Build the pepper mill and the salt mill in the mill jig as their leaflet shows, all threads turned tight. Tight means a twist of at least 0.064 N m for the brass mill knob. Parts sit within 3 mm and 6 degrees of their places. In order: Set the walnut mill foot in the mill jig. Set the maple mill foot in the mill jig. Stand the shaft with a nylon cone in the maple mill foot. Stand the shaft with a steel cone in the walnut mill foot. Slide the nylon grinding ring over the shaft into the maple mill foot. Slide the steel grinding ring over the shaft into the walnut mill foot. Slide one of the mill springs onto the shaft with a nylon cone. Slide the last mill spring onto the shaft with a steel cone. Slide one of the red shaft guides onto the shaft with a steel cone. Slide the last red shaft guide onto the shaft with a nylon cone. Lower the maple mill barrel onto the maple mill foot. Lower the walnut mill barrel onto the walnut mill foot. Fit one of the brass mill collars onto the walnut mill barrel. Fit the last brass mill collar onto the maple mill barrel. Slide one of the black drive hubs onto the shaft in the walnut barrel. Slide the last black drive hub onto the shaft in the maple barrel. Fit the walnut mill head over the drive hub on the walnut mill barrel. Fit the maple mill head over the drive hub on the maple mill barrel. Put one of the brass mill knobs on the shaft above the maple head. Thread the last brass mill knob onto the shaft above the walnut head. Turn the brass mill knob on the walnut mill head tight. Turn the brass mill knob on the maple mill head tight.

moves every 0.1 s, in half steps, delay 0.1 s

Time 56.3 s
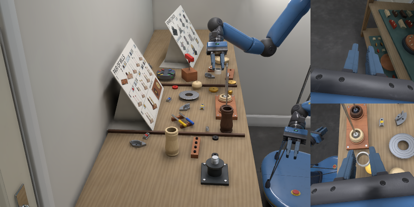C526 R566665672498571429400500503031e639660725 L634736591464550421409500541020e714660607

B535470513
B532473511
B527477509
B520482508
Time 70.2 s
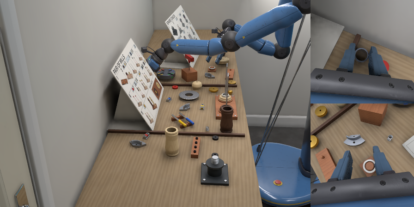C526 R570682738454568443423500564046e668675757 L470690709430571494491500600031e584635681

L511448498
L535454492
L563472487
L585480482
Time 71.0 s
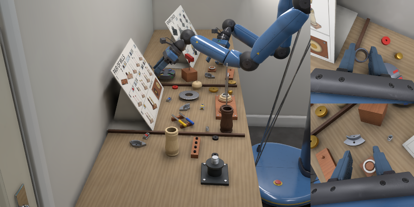C526 R570682738454568443423500563046e668675757 L496677704430571494491500600031e604658674

L527498495
L504500500
hold
hold
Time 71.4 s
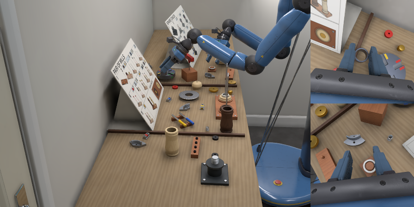C526 R570682738454568443423500564046e668675757 L502677703429571493490500600031e610662673

hold
R500498500
R500490500e500492500 L500490500e500492500
R500478500e500478500 L500478500e500478500
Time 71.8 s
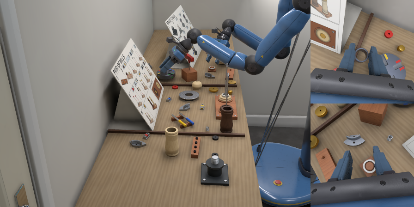C526 R570682738454568443423500564046e668675757 L502676703429571493490500600031e610662673

R500466500e502464499 L500464500e500464500
R500456500e500458500 L501454502e500458500
R502446499e496458500 L501444502e497456502
R502450499e496460500 L500450500e498458501
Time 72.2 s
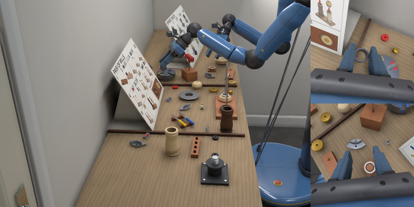C526 R570673738454568443423500564046e668669757 L502668703429571493490500600031e610655673

R500458500e500460500 L500458500e500460500
R500462500e500460500 L502462499e502460499
R500460500e500460500 L502462499e502460499
R500460500e502460499 L500460500e500460500
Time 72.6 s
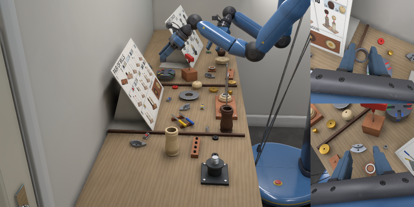C526 R570663738454568443423500564046e668660758 L502658703429571493490500600031e610646673

R500460500e502460499 L500458500e500460500
R502460499e502460499 L500458500e500460500
R502460499e502460499 L500460500e500460500
R500460500e500460500 L500460500e500460500
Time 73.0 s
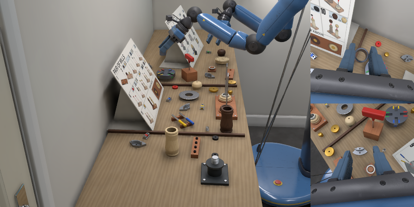C526 R570654738454568443423500564046e668651758 L502649703429571493490500600031e610637673

R500466500e504460500 L502464499e502460499
R500478500e506464498 L502476499e503468498
hold
R500496500
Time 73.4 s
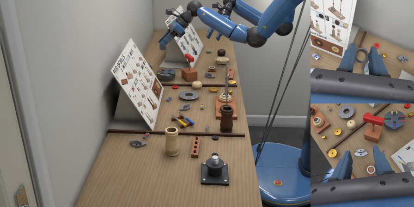C526 R570648738454568443423500564046e668642757 L502643703429571493490500600031e610628673

hold
hold
hold
B499501502
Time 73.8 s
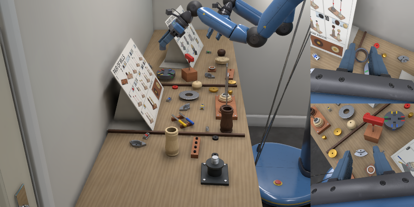C526 R570648738454568443423500564046e668642757 L502643703430571493490500600031e610628673

B498505510
B497511525
B495517541
B492522554
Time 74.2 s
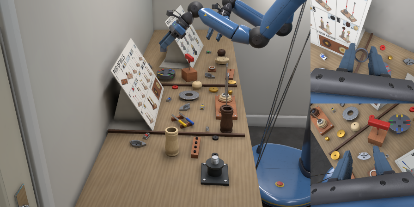C526 R569648730457568441420501559046e667642755 L503643692430570489485501599031e612628668

B491526563
B490528567
R504498500 B490527565
B491524559
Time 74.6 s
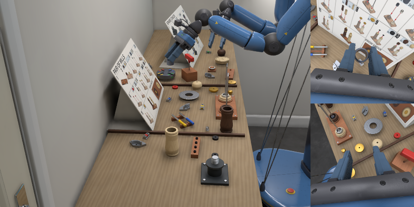C526 R568648695469568434410500543046e660642740 L511643644433571476466500594031e622628645

B493519548
B495513535
B498507519
hold
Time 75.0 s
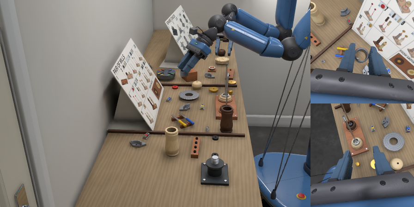C526 R573648672478568431405500530046e657642727 L522643614437571468454500589031e633628627

hold
hold
hold
hold
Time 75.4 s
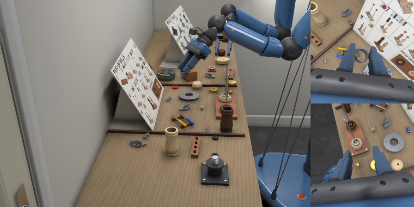C526 R572648673478568430405501530046e656642727 L521643615437571467454501589031e634628627

hold
hold
hold
hold
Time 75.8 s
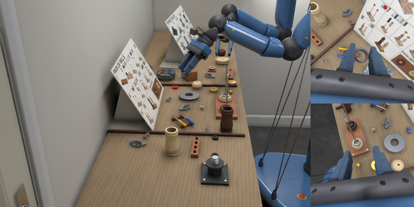C526 R572648672478568430405500530046e656642727 L522643614437571467454500589031e634628626

R489514528500508500491 L537494503
R477528557500518500500 L579490502
R471538577502526499500 L608488503
R467544590503532501500 L621484504
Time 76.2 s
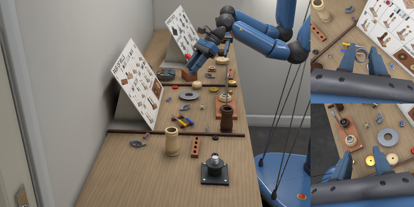C526 R568652680472568432408501538046e658642727 L533642615437570467454500589031e640632626

R462548597503534501500 L625486504
R461552600502534499500 L620488503
R459552599502534499500 L600494501501498497500
R459550599502534499500 L574502501
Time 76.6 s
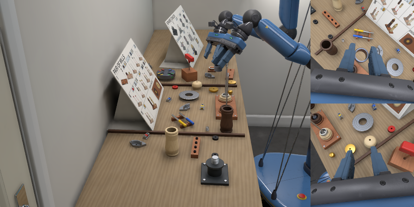C526 R560663702457569442420501560037e662642726 L559639616437570467454500589031e661639625

R459550599502532499500 L540504501
R460550601503534498500
R460550601503534498500
R462550597502532499500
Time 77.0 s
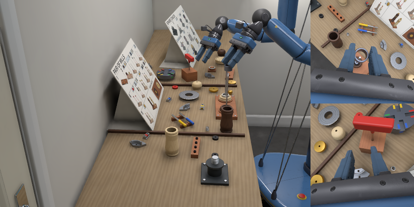C526 R551674723445570455437501578037e660642725 L567639616438571467453500589031e669641624

R468540581503528501500
R477530562503522501500
R488516534502512499500
R497504511
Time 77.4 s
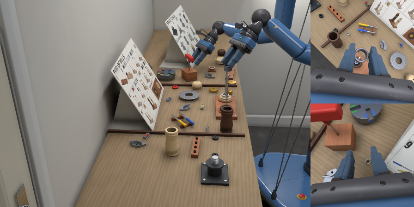C526 R545682739438570466452500588037e655642727 L566639616438571467453500588031e669641624

hold
hold
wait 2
L503516501
L504536500499500503500
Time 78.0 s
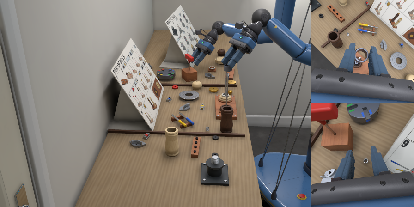C526 R545682740438571467453500588037e655642727 L566639616438571467453500588031e669641624

L504558500
L503574501
L500584500
L500586500
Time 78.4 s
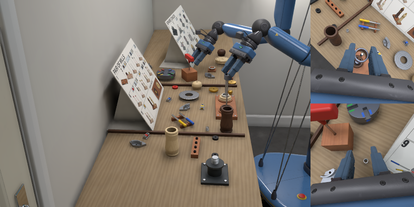C526 R545682740438571467453500588037e655642727 L567651616437570467453500588031e676642623

L500584500
L500582500
L501578502
L503566501
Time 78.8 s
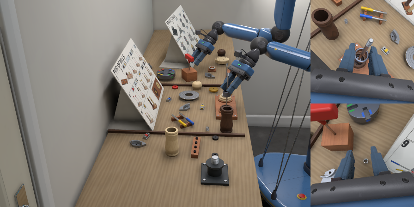C526 R545682740438571467453500588037e655642727 L567670616437570467453500588031e681642622

L500538500
L500510500
hold
hold
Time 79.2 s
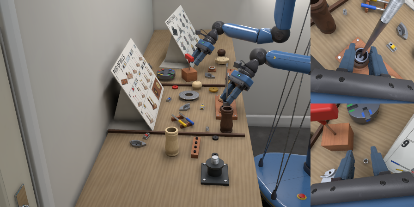C526 R545682740438571467453500588037e655642727 L567680616437570467453500588031e683642622

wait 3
L498500501
hold
L500498500
hold
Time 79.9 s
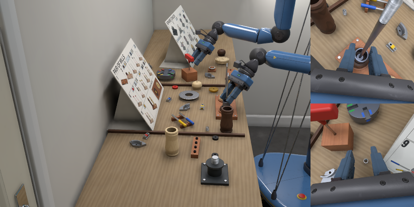C526 R545682740438571467453500588037e655642727 L567680616437570467453500588031e682642622

hold
L499502498505500490500
L498504497511500479500
L499506498511500479500
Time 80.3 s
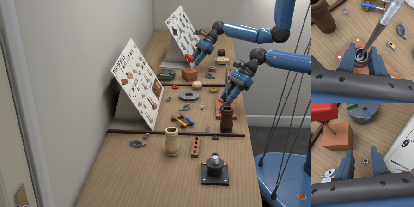C526 R545682740438571467453500588037e655642727 L567680616439573468453500588031e681642622

R498500501 L500510500508500486500
L496508498505500492500
L495502496500500500500
L497498499495500508500
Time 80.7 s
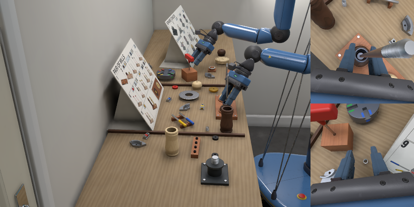C526 R545682740438571467453500588037e654642727 L566682615448581473453500588031e676642623

L500500500492500514500
L503502501490500518500
L506504501490500518500
L504506502495500510500
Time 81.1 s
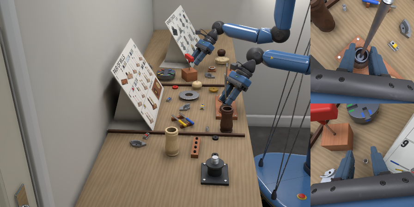C526 R545682740438571467453500588037e654642727 L566682615441575469453500588031e680642622

L503510501
L502512499
L503510501
L503506501
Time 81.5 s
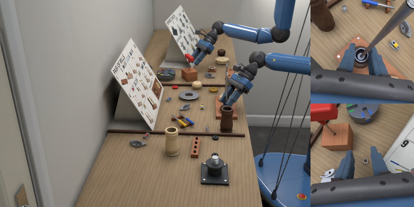C526 R545682740438571467453500588037e654642727 L567684616438571467453500589031e682642622

hold
hold
hold
R499522503500500500488 L500500500500500500515
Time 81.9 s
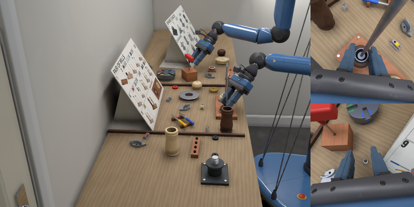C526 R545682740438571467453500588037e654642727 L567684616438571467453500588031e682642622

R499542503
R499546503
R498536501 L500498500
R500520500
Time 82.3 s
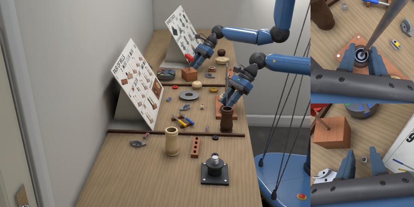C526 R545690740438571467453500588026e654642727 L567685616438571467453500588037e683642622

R502506499501500502481
hold
hold
hold
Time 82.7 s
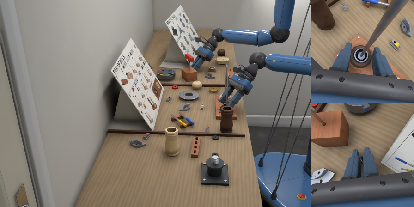C526 R545692740437571467453500588012e654642727 L567684616438571467453500588046e682642622

L500496500
L500480500
L499460498500496500500
L493432493502486496500
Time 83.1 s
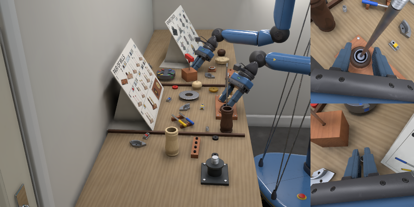C526 R545692740437571467453500588012e654642727 L567681615438571467453500588046e682642622

L484410486505474492491
L477406474507460489500
L472416463512450485500
L473440449516442485500
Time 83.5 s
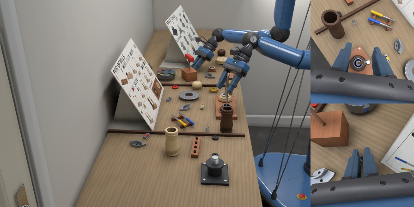C526 R545692740437571467453500588012e654642727 L563663611451576457434500575046e671641624

L473464439519434486500
L468488438522428486500
L462510444521428489500
R500500500 L454536446516436495500
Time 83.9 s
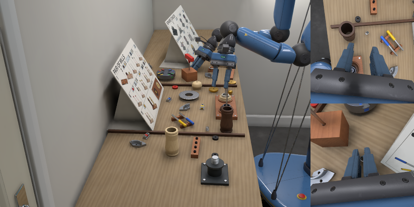C526 R545692740437571467453500588012e654642727 L556657599483587454406499533037e645634624

L446560449509446499500
L451580453503458501500
L463590457498470501500
L484582463498480501500
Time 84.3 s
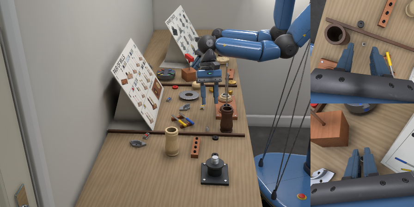C526 R545692740437571467453500588012e654642727 L546672587503590456400501495037e626623619

L499566472498486501500
L503538486
L501512497
hold
